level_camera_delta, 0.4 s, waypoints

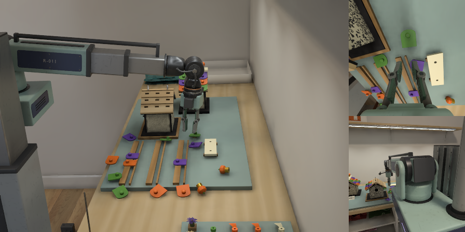R 23 653 1558, -10 99 1, 94 10 -32, 24. Base. Camera 730, -2 36 93, 100 5 0

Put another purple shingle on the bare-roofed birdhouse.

R498499493500459492500 B500500500
